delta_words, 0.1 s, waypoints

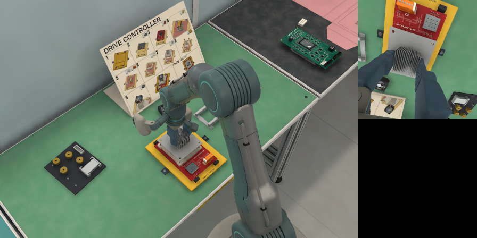R -9 1185 793, 0 100 1, -73 0 -69, 49. Base. Camera 1273, 0 80 60, 100 -1 0

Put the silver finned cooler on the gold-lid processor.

R down 1 tipaway 0 close 10 B500500500
